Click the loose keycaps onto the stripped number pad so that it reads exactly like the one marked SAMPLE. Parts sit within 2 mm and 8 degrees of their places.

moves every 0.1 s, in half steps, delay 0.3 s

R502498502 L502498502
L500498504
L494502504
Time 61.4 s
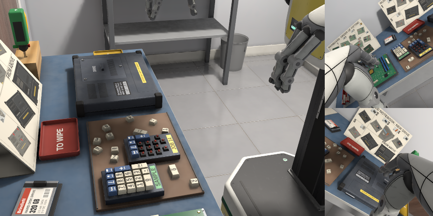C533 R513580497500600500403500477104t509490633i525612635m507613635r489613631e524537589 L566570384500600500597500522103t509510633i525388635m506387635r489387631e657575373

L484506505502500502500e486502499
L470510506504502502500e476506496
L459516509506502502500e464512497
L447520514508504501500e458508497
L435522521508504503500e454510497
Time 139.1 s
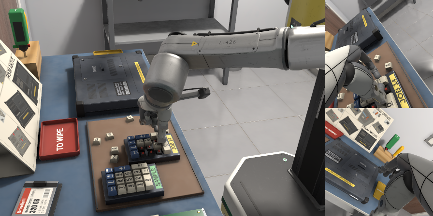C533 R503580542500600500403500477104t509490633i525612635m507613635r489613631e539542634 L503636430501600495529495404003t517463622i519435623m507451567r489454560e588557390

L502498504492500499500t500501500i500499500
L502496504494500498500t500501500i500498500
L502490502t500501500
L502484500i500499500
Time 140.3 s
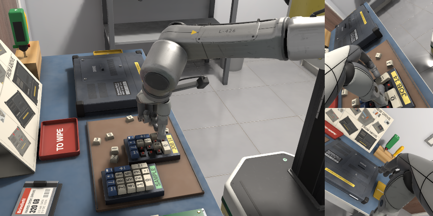C533 R503580542500600500403500477104t509490633i525612635m507613635r489613631e539542634 L503632427503599487529487405007t517467622i519433623m507454576r489455568e587553391

L502500502
L502514500e488504507
L502526500
L502520500
Li499497502
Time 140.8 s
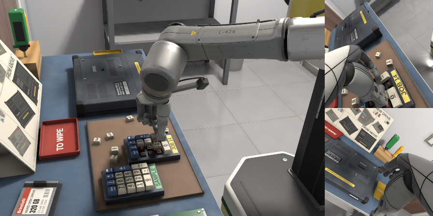C533 R503580542500600500403500477104t509490633i525612635m507613635r489613631e539542634 L503633427503599487529487405008t517467622i518432624m507453580r489456571e587554391

hold
L504512496i499495503
L504510496502500500500i499494504
L502496494512498503500i499494505
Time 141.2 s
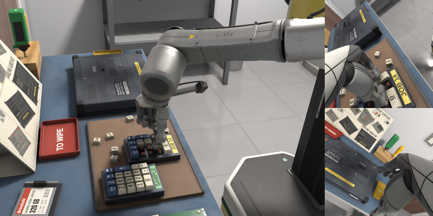C533 R503580543500600500403500477104t509490633i525612635m507613635r489613631e539542634 L502635427503599488529487405006t517467622i519435621m507453580r489456571e586554391

L497482492523492506500i498493505
L480476497519476507500
L462476503506462504500i500499500
L450484507500450500500i501503498e481476517
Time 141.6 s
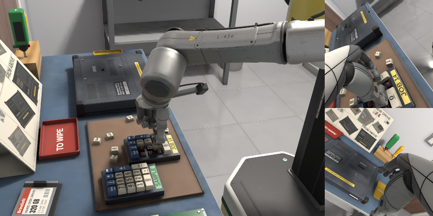C533 R503580543500600500403500477104t509490633i525612635m507613635r489613631e539542634 L502634427502600492530492405007t517467622i519434623m507453580r489456571e587555390

L443494510500442500500e476470524
L438496508498440502500e470466530
L438498508498440502500e465460539
L438498508498438502500e456450553
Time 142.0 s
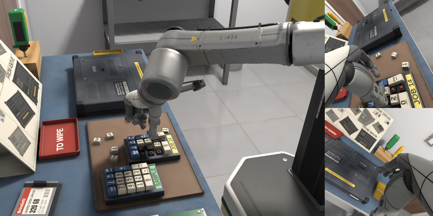C533 R503580542500600500403500477104t509490633i525612635m507613635r489613631e539542634 L495631427501600500553500415009t517467622i518430625m507453580r489456571e587554390

L438498508498438502500e447440572
L438496506498438504500e440442584
L440494506496442504500e445460580
L450498505496450502500e454488561
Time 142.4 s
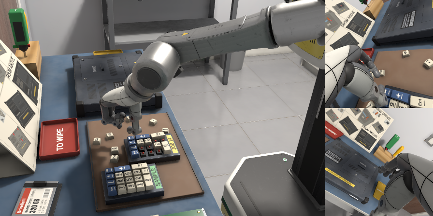C533 R503580542500600500403500477104t509490633i525612635m507613635r489613631e539542634 L481631428502600501585499447008t517467622i518431624m507453580r489456571e580545398

L460502505498462504500e465510539
L478502502498478504500e479514519
L494500500
L500498500500498502500
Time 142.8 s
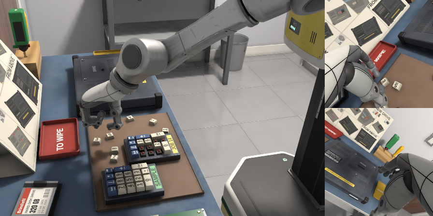C533 R503580543500600500403500477104t509490633i525612635m507613635r489613631e539542634 L469631430501600500599499487008t517467622i518431624m507453580r489456571e570536413

hold
hold
hold
hold
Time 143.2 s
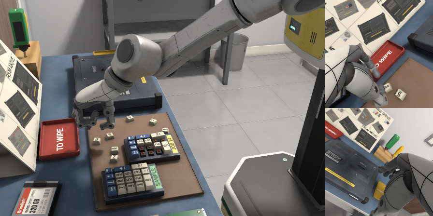C533 R503580542500600500403500477104t509490633i525612635m507613635r489613631e539542634 L465631430500600500600500497008t517467622i518431624m507453580r489456571e568537415

L506498500
hold
L506498500
hold
hold
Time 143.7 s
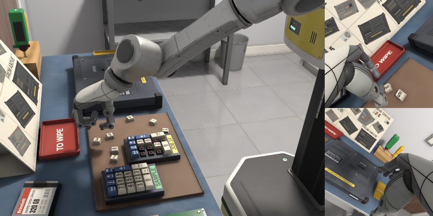C533 R503580542500600500403500477104t509490633i525612635m507613635r489613631e539542634 L465631430500600500600500497008t517467622i518431624m507453580r489456571e568537415

hold
L502518500500496500500e492526497
L502536500500494500500e491546487
L504540500500496500500e495554480
L504532500500498500500e499548482
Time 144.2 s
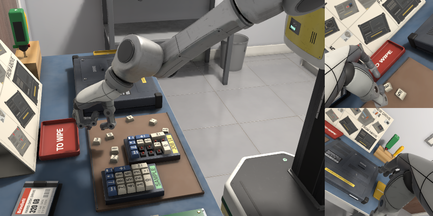C533 R503580542500600500403500477104t509490633i525612635m507613635r489613631e539542634 L465631430500600500600500497008t517467622i518431624m507453580r489456571e568537415

L504522500
L502512502t500499501i500502500
Lt500496501i500505500
L502502502i501505500
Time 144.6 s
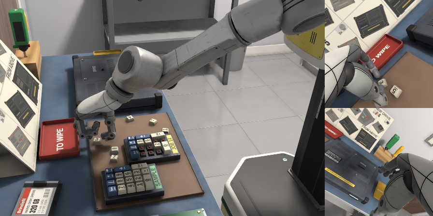C533 R503580542500600500403500477104t509490633i525612635m507613635r489613631e539542634 L465639430501600500600499500008t517467622i518431624m507453580r489456571e568546411

Lt501495500i501506500
Lt500498499i500502499
Lt500495498i500504498m500500499r500500498
L504500500t501493497i501507496m500500496r500500497
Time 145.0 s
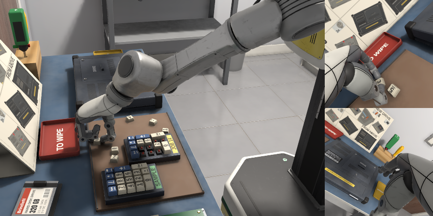C533 R503580542500600500403500477104t509490633i525612635m507613635r489613631e539542634 L465641430500600500600500500004t517464623i519435624m507453580r489456571e567548410

Lt501493498r500500497
Lm500500496r500500497
Lt501493498m500500497r500500497
L502490500t501493498m500500497r500500497
L504480500500498502500t501493498m500500497r500500497
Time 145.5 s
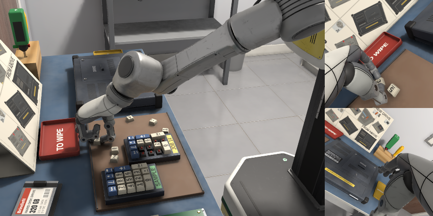C533 R503580542500600500403500477104t509490633i525612635m507613635r489613631e539542634 L465641430500600500600500500002t517463622i519436624m507453577r489456569e567548410

L508464501500492502500
L516454499500482500500m500500497r500499497
L530460498500464498500
L540472495500448500500m500500497r500499498
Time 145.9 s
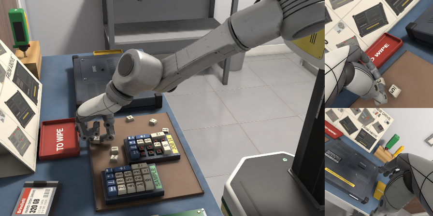C533 R503580542500600500403500477104t509490633i525612635m507613635r489613631e539542634 L465639430500600500600500500002t517463623i519436624m507453573r489456565e568547410

L544486495498440500500e506484502
L546496495500438500500m500499498r500499498e495484512
L546498495500436498500
L546498493500436498500
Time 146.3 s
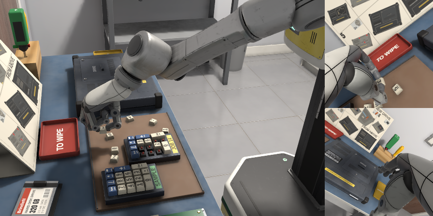C533 R503580542500600500403500477104t509490633i525612635m507613635r489613631e539542634 L471631429500600500597500526002t517463623i519436624m507453570r489455562e572542407

L546500495498438498500
L544500497498438498500e480494527
L544500497500438498500e478492532
L546500495500438498500e478496530
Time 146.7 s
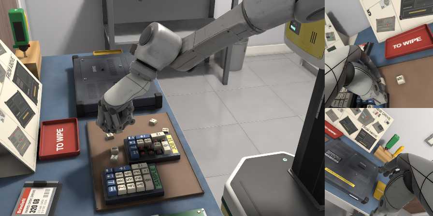C533 R503580542500600500403500477104t509490633i525612635m507613635r489613631e539542634 L480631428499600501574500567003t517463623i519436624m507452568r489454560e572539409

L546500493498438496500e478502528
L546500495498436496500e478504528
L546500495500436498500e480504525
L544500495500440498500e483504521
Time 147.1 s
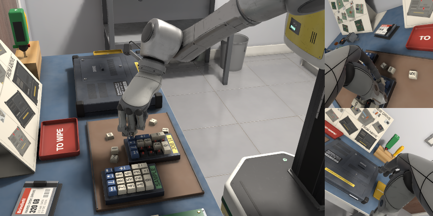C533 R503580542500600500403500477104t509490633i525612635m507613635r489613631e539542634 L489631426498600501537500593003t517463623i519436624m507452568r489454560e570537413

L538506495500448498500
L530514498500460498500
L518512499500476496500
hold
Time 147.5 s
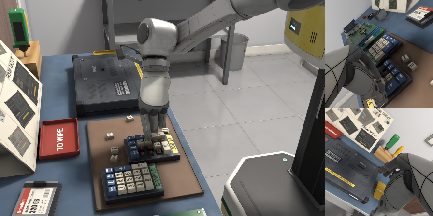C533 R503580542500600500403500477104t509490633i525612635m507613635r489613631e539542634 L499631425499600500491500600003t517463623i519436624m507452568r489454560e567536416

hold
hold
hold
hold
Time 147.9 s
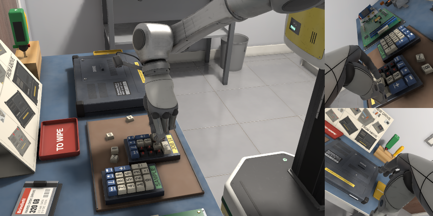C533 R503580542500600500403500477104t509490633i525612635m507613635r489613631e539542634 L502633425500600500472500596003t517463623i519436624m507452568r489454560e566538418

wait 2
L500498498
L498500498
L500504500
L502506500t501494498i501505498r500499500
L502504500t500498499i500502499
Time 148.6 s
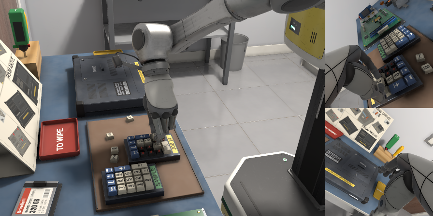C533 R503580542500600500403500477104t509490633i525612635m507613635r489613631e539542634 L502633425500600500472500596003t517463623i519436624m507452568r489454560e565538418

L502502500t500501500i500499500r500501500
Lr500501500
Lt500501500i500499500
Lt500501500i500498500
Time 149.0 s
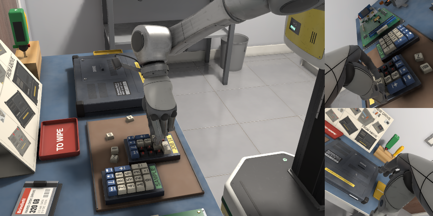C533 R503580542500600500403500477104t509490633i525612635m507613635r489613631e539542634 L502634425500600500472500596003t517463623i519436624m507452568r489454560e565539418

L504498500t500503500i500497500
L504492500504500502500
L504486502508500503500i499497500
L505486512514500505500i499499500m500501504r500501504
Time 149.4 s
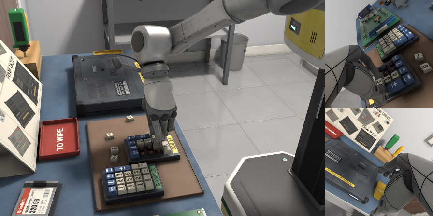C533 R503580542500600500403500477104t509490633i525612635m507613635r489613631e539542634 L502634425500600500472500596005t517465623i519435623m507452568r489455560e565539418

L506492522521500507500t500499500m500501507r500501506
L505496516i500501500m500502508r500502507
L504498506506500502500m499500507r500501506
L502498500502500500500m499499505r500500505
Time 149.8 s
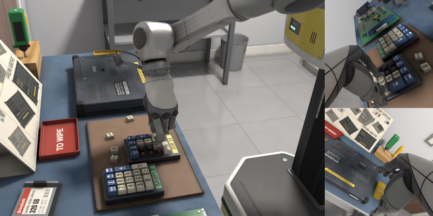C533 R503580542500600500403500477104t509490633i525612635m507613635r489613631e539542634 L502633426498600506472494596009t517467623i518431623m507452569r489455561e567537416

Lm500500502r500500503
L502502500m500499502r500500502
L502514500
L502526500
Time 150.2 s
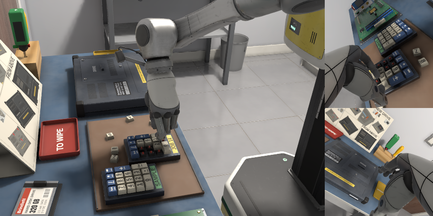C533 R503580542500600500403500477104t509490633i525612635m507613635r489613631e539542634 L502632428496599512472487595007t517467623i518432624m507453578r489457569e569537413

L502520500m500500501
hold
Li499497503
Li499497504
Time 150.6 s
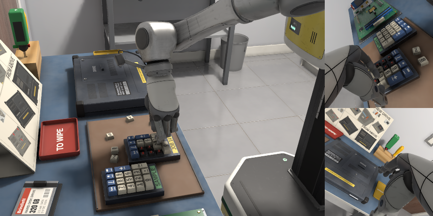C533 R503580542500600500403500477104t509490633i525612635m507613635r489613631e539542634 L502634428496599512472487595007t517466623i519434622m507453580r489457571e568539413

L500508504500502498500i499496505
L499496508488504495500e480498529
L495482512477510494500i499495505e473488546
L488478523482524495500i499496503
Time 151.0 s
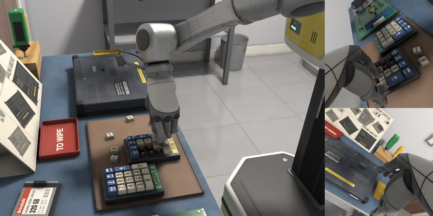C533 R503580542500600500403500477104t509490633i525612635m507613635r489613631e539542634 L503635428496599511472488595006t517466623i519434621m507453580r489457571e568539413

L482478531492538499500i500500499
L479484538498550502500i500502498
L475492542500558502500i500502498
L473498546502562500500e498500502
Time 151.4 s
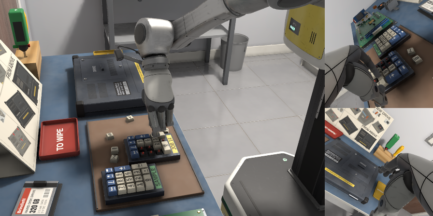C533 R503581543500600500403500477104t509490633i525612635m507613635r489613631e539542634 L500632431500600500485500599009t517466623i518429626m507453580r489457571e565537420

L471500546502562500500e500498502
L471498546502562502500
L471498546502560502500
L473498544502560502500
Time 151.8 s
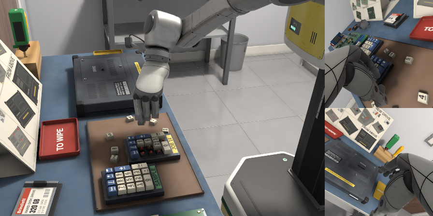C533 R503580542500600500403500477104t509490633i525612635m507613635r489613631e539542634 L494631440501600500528500596008t517466623i518432624m507453580r489457571e565535421

L473498542502560502500e501508492
L476500536500552502500e500508494
L482502527500540502500e498512494
L491502515502522502500e500510494
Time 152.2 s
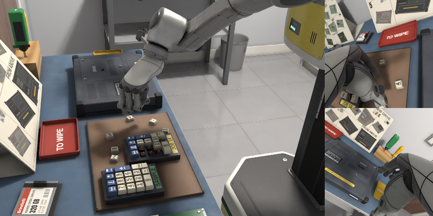C533 R503580542500600500403500477104t509490633i525612635m507613635r489613631e539542634 L488631450501600499567500574008t517466623i518432624m507453580r489457571e565536420

hold
hold
hold
L502518500502502500500
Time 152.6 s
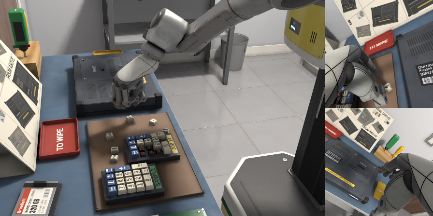C533 R503580543500600500403500477104t509490633i525612635m507613635r489613631e539542634 L484631455500600499583500556008t517466623i518432624m507453580r489457571e565536419

L502538500502506500500
L502540498
L502532498
L502520500
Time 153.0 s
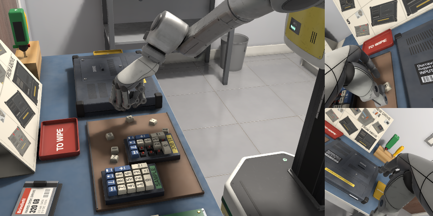C533 R503580543500600500403500477104t509490633i525612635m507613635r489613631e539542634 L484634456500600500584500555008t517466623i518432624m507453580r489457571e565538418

L504512500t500498500i500502500
L502506500t501494500i501506500
L502504500
Lt501494500i501506500
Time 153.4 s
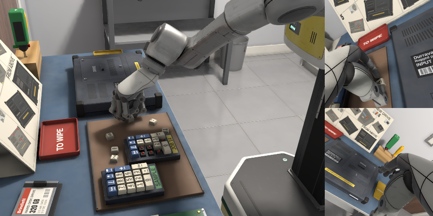C533 R503580542500600500403500477104t509490633i525612635m507613635r489613631e539542634 L484640455500600500585500553008t517466623i518432624m507453580r489457571e564543417

Lt500497498i500503498m500500499
Lt501494497i501506496m500500497r500500497
Lt501493497i501507496m500500496
Lt501493498r500500497
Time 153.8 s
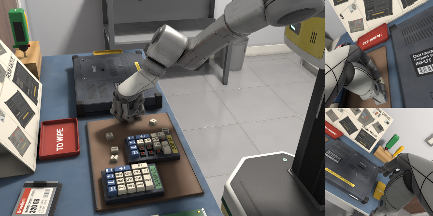C533 R503580542500600500403500477104t509490633i525612635m507613635r489613631e539542634 L484641455500600500585500553002t517463623i519435625m507453580r489457571e564544417

Lt501493498m500500497r500500497
L502498500m500500497r500500497
L502490500e497494508
L502480498t501492498m500500497r500499497e502486504
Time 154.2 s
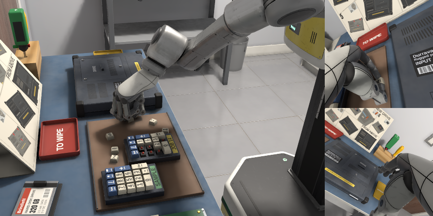C533 R503580542500600500403500477104t509490633i525612635m507613635r489613631e539542634 L484641455500600500584500553002t517463622i519436624m507453576r489457568e564544417

L506464494498508502500e512480493
L509454487498518500500t501492497m500500497r500499497e525474478
L514458471500536500500e541476457
L517470459502554500500t501493497m500500497r500499498e554484442
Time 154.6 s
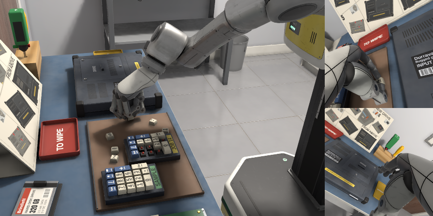C533 R503580543500600500403500477104t509490633i525612635m507613635r489613631e539542634 L484639455500600500585500553002t517463623i519435624m507453573r489456564e564542417

L521486450502562500500
L518496449502562500500
L521500450500562500500t501493497m500498499r499499499
L521500452500560500500e536494471
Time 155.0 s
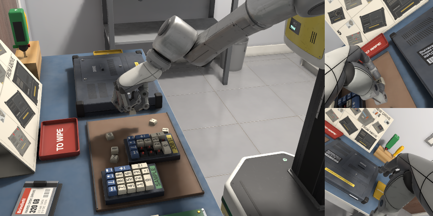C533 R503580543500600500403500477104t509490633i525612635m507613635r489613631e539542634 L487631449500600500597500524002t517463623i519435624m507453569r489455562e573537409

L515498463502546500500e523492484
L510498475502532500500e508490497
L509498481500526500500e497480512
L509500483500524498500e486464531
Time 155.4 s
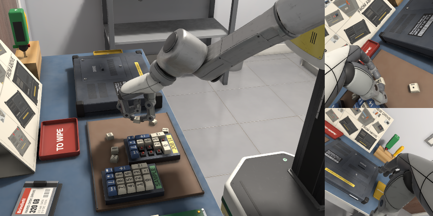C533 R503580542500600500403500477104t509490633i525612635m507613635r489613631e539542634 L491631438500600499598500480003t517463622i519435624m507451568r488454561e584536399

L509500483500524498500e479458542
L507498479500526500500e496502502
L511498479498530500500e523560450
L518500475500534498500e532586436
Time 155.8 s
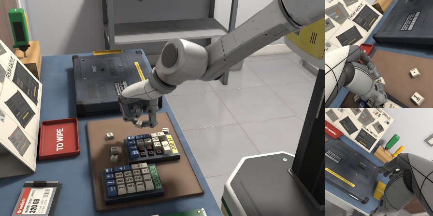C533 R503580542500600500403500477104t509490633i525612635m507613635r489613631e539542634 L492631434500600500592500461003t517463622i519435624m507451568r488454560e585531400

L518498467500538500500
L517498463500550500500
L519496459500560498500
L521498454500564498500e485564493
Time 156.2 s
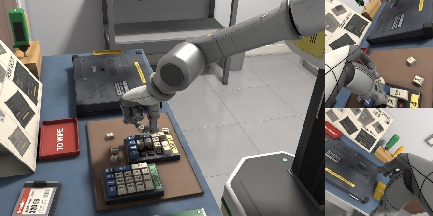C533 R503580542500600500403500477104t509490633i525612635m507613635r489613631e539542634 L494631429500600500581500441003t517463622i519435624m507451568r488454560e588538394

L519502457500560498500
L517508463500550498500
L514514473500536498500
L507510485500520498500
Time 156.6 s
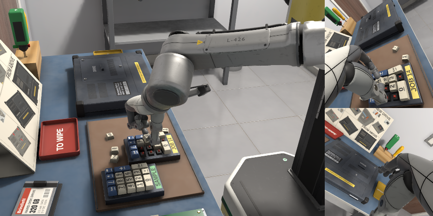C533 R503580542500600500403500477104t509490633i525612635m507613635r489613631e539542634 L497631419499600500548500412003t517463622i519435624m507451568r488454560e591553388

hold
hold
hold
L502502500
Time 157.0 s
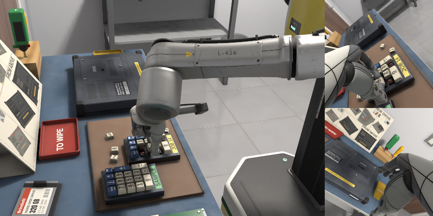C533 R503580542500600500403500477104t509490633i525612635m507613635r489613631e539542634 L499633414499600500527501404003t517463622i519435624m507451568r488454560e587560389

L502508498500504500500
L502510498
L502508500t501494498i501505498
L502504502t500498499i500502499
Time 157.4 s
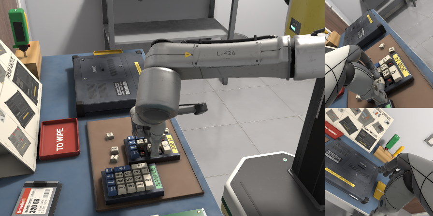C533 R503580542500600500403500477104t509490633i525612635m507613635r489613631e539542634 L499634414500600500527500404003t517463622i519435624m507451568r488454560e587560390

L502502502t500501500i500499500
hold
Lt500501500i500499500
Lt500501500i500498500
